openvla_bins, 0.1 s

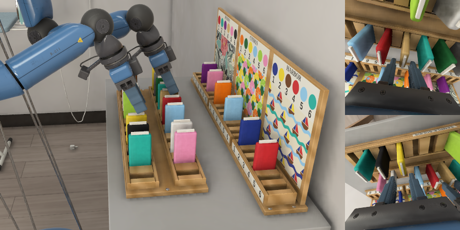R -84 -28 1025, 40 79 46, -16 -44 88, 33. L -2 -83 1193, 39 80 47, -16 -44 88, 33. Base. Camera 1412, 3 -90 -44

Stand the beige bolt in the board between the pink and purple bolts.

128 128 128 128 128 128 88 128 137 132 128 128 128 88 128 128 128
